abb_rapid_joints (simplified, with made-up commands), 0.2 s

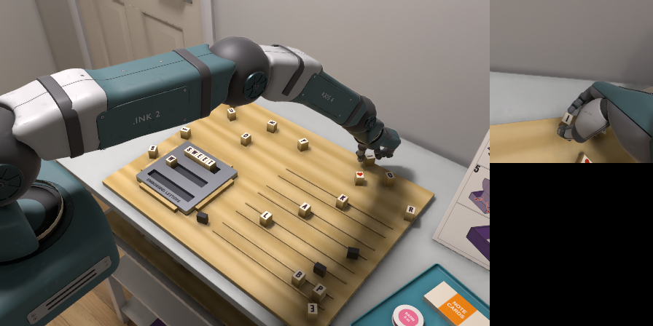R joints 11 87 44 12 32, 803 -114 843, 12 30 -95, 81 -58 -8, 18, tips 15 24 125, 15 71 125, 6 44 74. Torso joints 791. Base. Camera -41 -484 1627, 54 50 -68, 67 -74 -1
MoveAbsJ [11.1,87.4,44.3,12.0,31.6], v10, fine, tool0;
g_MoveTo 18.1;
Set_thumb [15.3,24.1,124.6];
Set_index [15.4,70.5,125.4];
Set_middle [5.9,44.0,73.8];
Set_torso [791.3];
Set_base [0.0,0.0,0.0];

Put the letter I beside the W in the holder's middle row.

MoveAbsJ [11.0,87.4,44.4,12.0,31.6], v10, fine, tool0;
g_MoveTo 10.6;
Set_thumb [15.3,30.1,124.7];
Set_index [15.4,65.5,125.4];
Set_middle [5.8,44.0,74.0];
